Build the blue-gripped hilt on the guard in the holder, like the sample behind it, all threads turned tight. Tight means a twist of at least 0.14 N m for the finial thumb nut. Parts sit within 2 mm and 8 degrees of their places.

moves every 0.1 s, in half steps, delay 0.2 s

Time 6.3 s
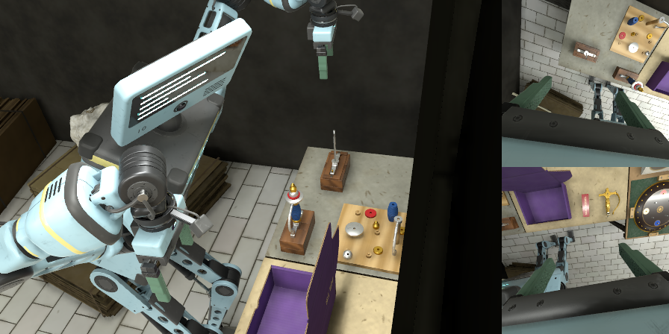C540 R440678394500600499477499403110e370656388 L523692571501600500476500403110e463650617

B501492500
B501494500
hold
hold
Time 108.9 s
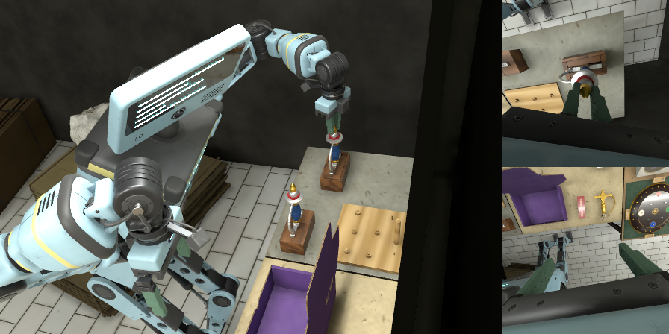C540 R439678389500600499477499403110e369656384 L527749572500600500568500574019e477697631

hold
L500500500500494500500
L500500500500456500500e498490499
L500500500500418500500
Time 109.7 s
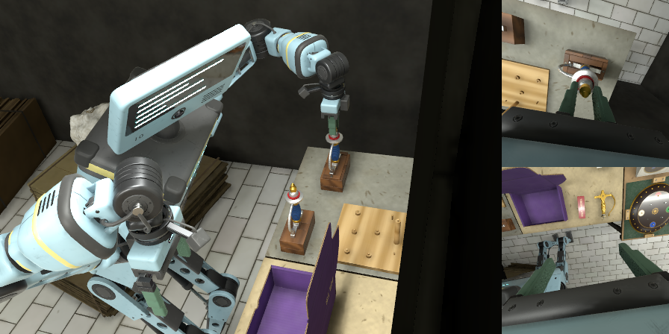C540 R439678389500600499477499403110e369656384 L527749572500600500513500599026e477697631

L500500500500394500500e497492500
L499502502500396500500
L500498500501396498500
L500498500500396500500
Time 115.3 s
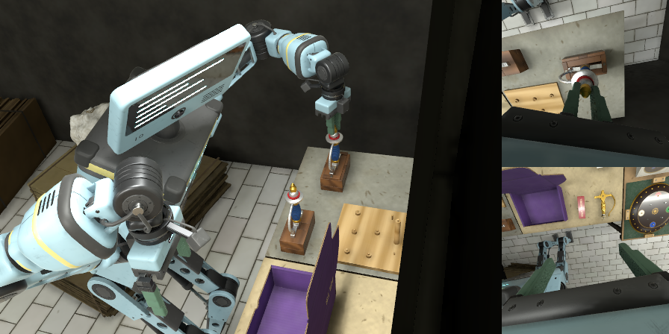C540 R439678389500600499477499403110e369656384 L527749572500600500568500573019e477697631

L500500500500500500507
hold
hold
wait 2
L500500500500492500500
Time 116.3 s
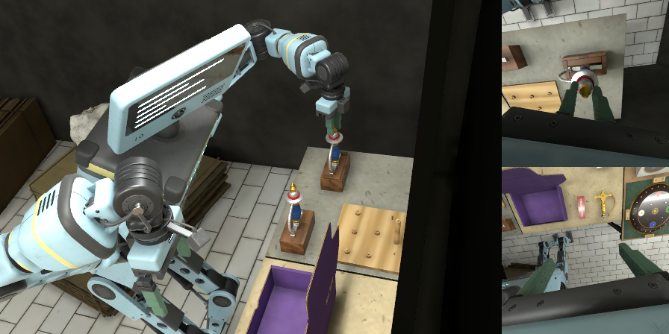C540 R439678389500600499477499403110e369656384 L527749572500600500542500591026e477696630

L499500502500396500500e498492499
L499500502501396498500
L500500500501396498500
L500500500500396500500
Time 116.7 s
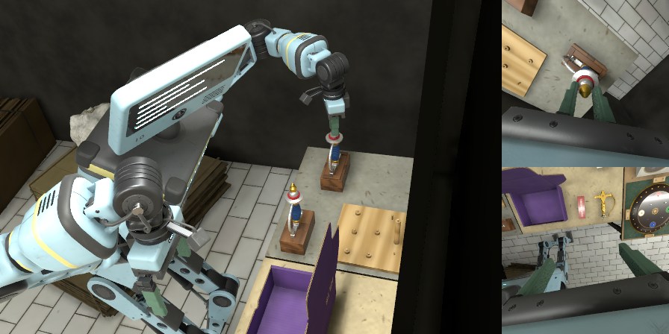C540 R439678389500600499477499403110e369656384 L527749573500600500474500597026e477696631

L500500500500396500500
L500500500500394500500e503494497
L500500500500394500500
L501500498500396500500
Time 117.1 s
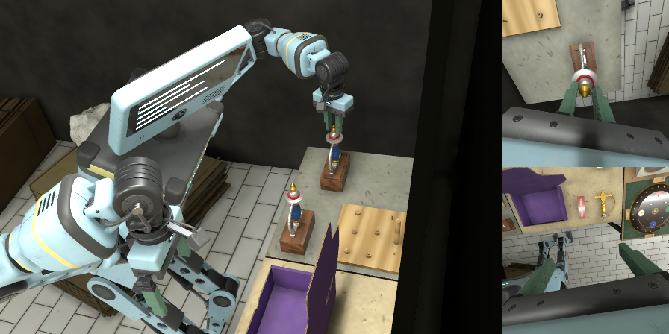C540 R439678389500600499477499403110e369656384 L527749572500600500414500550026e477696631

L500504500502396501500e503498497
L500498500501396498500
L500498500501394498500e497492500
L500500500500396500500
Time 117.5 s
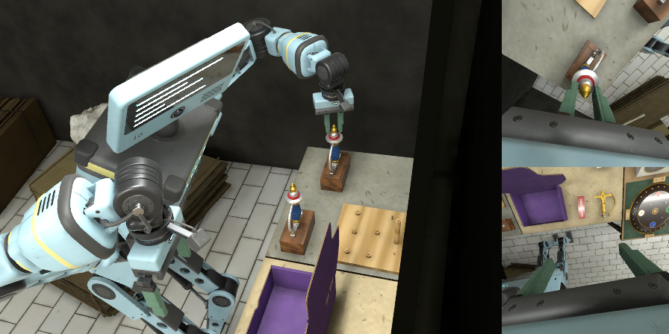C540 R439678389500600499477499403110e369655384 L527749572500600500403500474026e477695630

L500500500500394500500
L500500500500396500500
L500500500500396500500e497492500
L500500500500396500500
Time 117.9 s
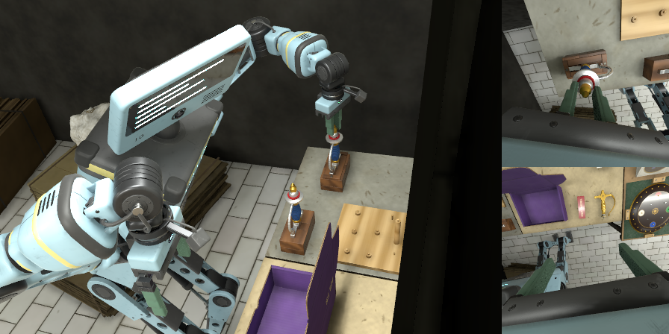C540 R439678389500600499477499403110e369656384 L527749572500600500458500409026e477695630

L500500500501396498500
L500500500501394498500
L499500502500394500500e501496498
L499500502500402500500
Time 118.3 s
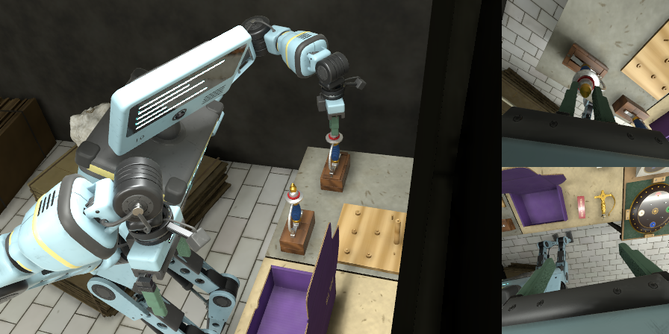C540 R439678389500600499477499403110e369656384 L527749572500600500525500403026e476694630

L500500500500438500500
L500504500
hold
L500500500500500500474
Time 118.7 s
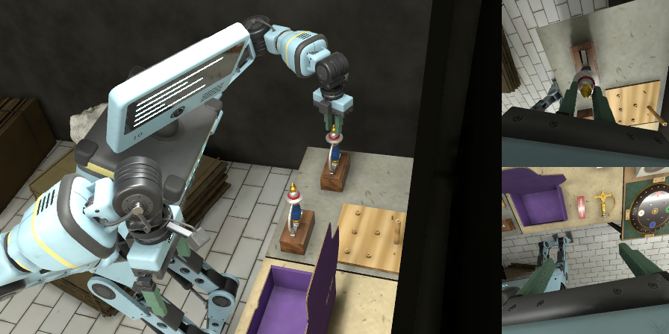C540 R439678389500600499477499403110e369655384 L527749572500600500574500432026e476694630

hold
hold
hold
L500500500500508500500
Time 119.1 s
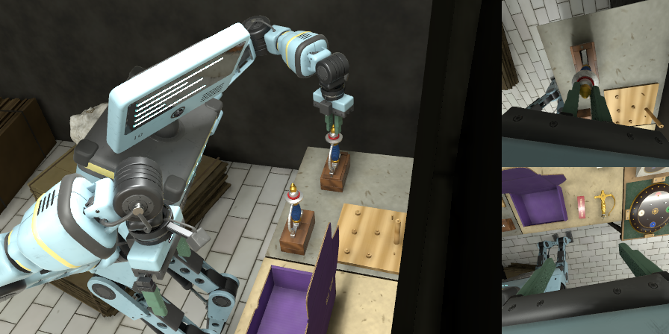C540 R439678389500600499477499403110e369655384 L527749572500600500574500432019e476694630

L500500500500542500500
L500500500500580500500e501500498
L500500500500598500500
L500500500499602502500e501500498
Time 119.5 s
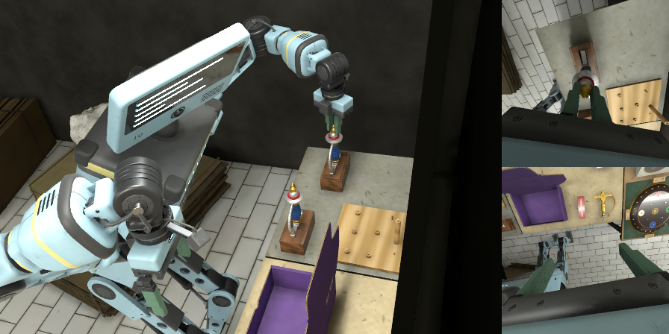C540 R439678389500600499477499403110e369655384 L527749572500600500557500418018e477694630

L500500500499602502500
L500500500499602502500
L500500500499602502500e500502500
L500500500499600502500
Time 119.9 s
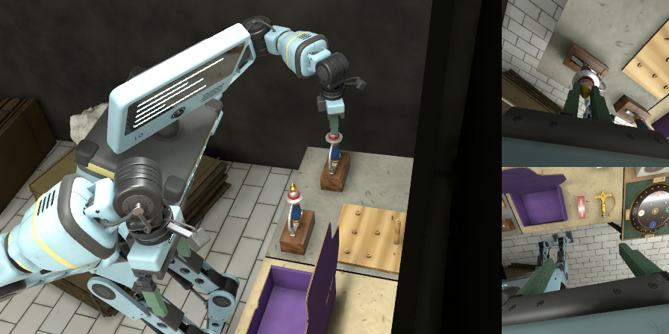C540 R439678389500600499477499403110e369655384 L527749572500600500485500401018e477694630

L498500499499602502500
L499500502499602502500e500502500
L499500502499600502500
L500500500499602502500
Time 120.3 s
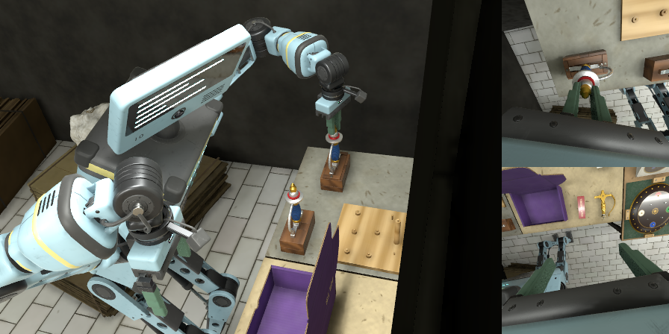C540 R439678389500600499477499403110e369656384 L527749572500600500421500439018e477695630

L498500499500604503500e503496497
L498500499500602503500
L497500500499600502500
L499500502499602502500
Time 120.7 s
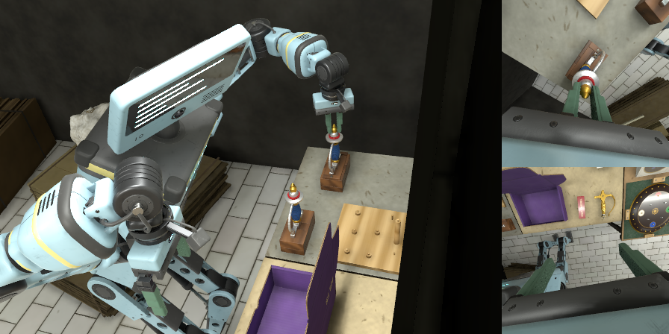C540 R439678389500600499477499403110e369656384 L527749572500600500401500511018e477695630

L499500502499602502500e500502500
L500500500502602501500
L500500500502602501500
L500500500500602503500e501498498
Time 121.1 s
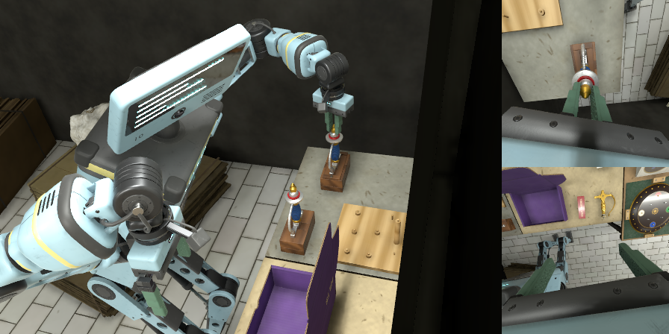C540 R439678389500600499477499403110e369656384 L527749572501600499435501576018e477696631

L499500502499602502500
L499500502500596500500
L500500500500560500500
hold
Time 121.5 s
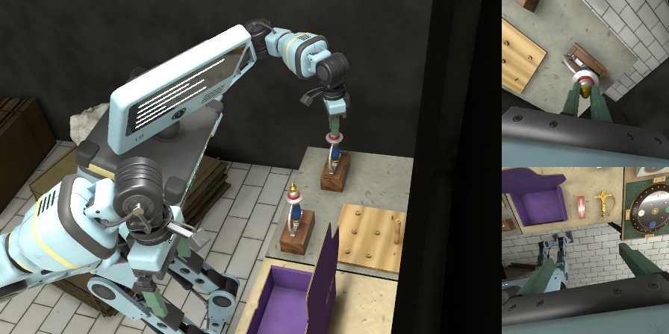C540 R439678389500600499477499403110e369656384 L527749572500600500505500600018e477697631

L500500500500504500500
L500500500500502500500
hold
L500500500500504500500
L500500500500518500500
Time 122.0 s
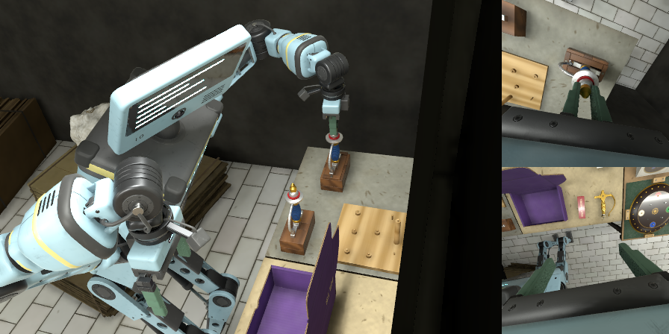C540 R439678389500600499477499403110e369656384 L527749572500600500523500597018e477697631

L500500500500532500500
L500500500500524500500
hold
hold
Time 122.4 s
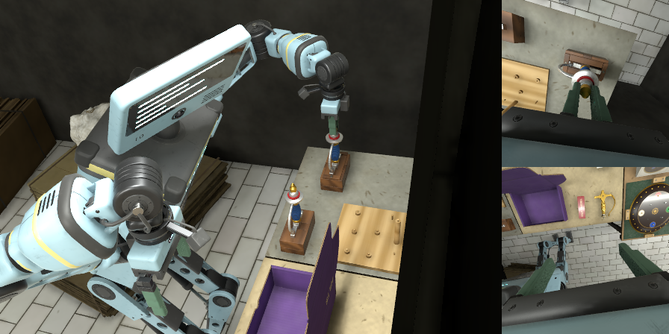C540 R439678389500600499477499403110e369656384 L527749572500600500537500593018e477697631

L500500500500522500500e498490499
L500500500500540500500
L500500500500530500500
hold
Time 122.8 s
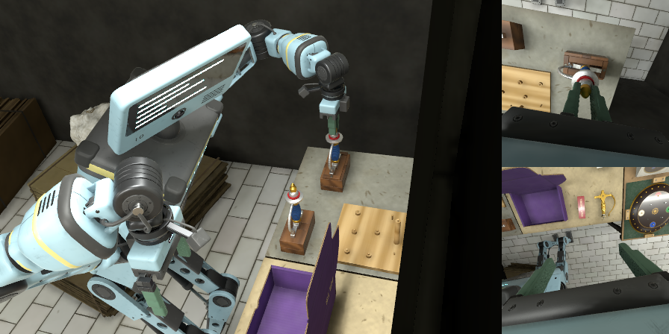C540 R439678389500600499477499403110e369656384 L527749572500600500548500588018e477696631

hold
L500500500500502500533
hold
hold
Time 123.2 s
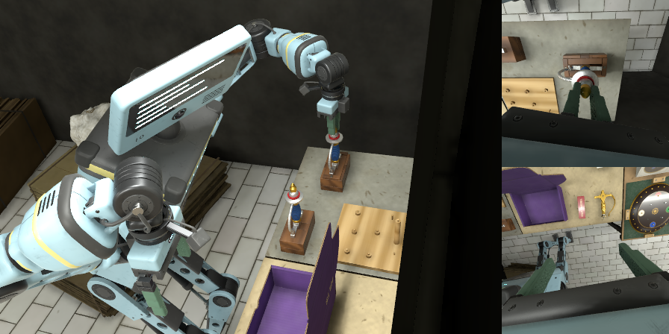C540 R439678389500600499477499403110e369656384 L527749572500600500555500584019e477696631

hold
L500494500
L500472500
L498446499
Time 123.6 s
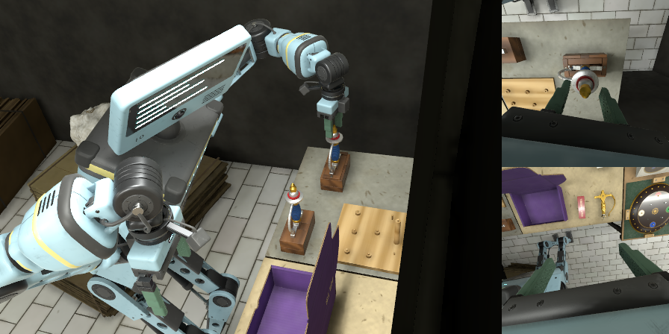C540 R439678389500600499477499403110e369656384 L527749572500600500555500583050e477696631

L487424494
L473416488
L470432486
L472454487
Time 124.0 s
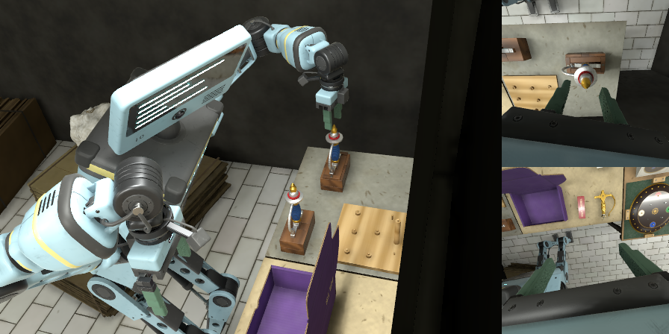C540 R439678389500600499477499403110e369656384 L525736571500600500555500583050e476692630

L482478493
hold
hold
hold
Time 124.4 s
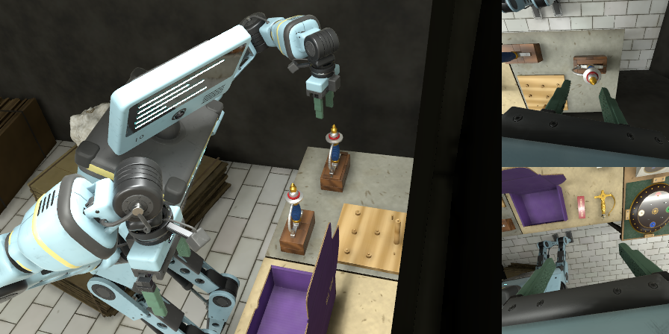C540 R439678389500600499477499403110e369656384 L520728569500600500555500583050e476691630

hold
hold
hold
hold
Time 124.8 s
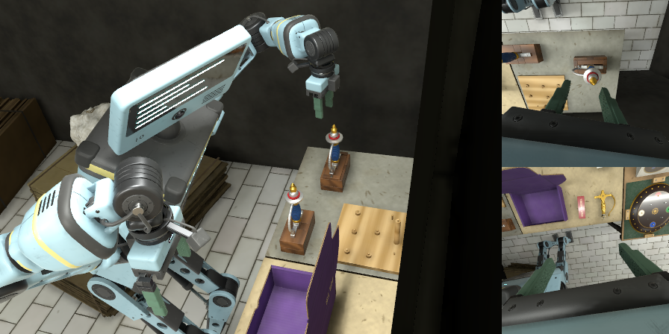C540 R439678389500600499477499403110e369656384 L520728569500600500555500583050e476691630

hold
hold
hold
hold
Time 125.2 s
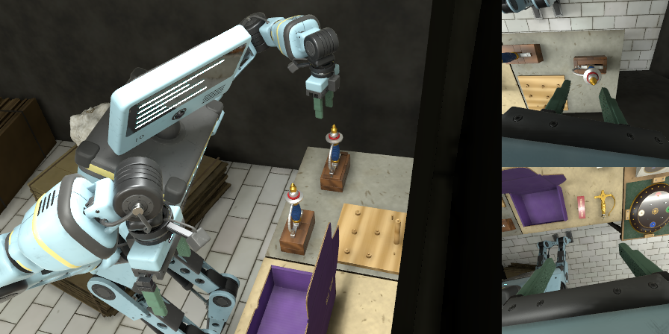C540 R439678389500600499477499403110e369656384 L520728569500600500555500583050e476691630

done
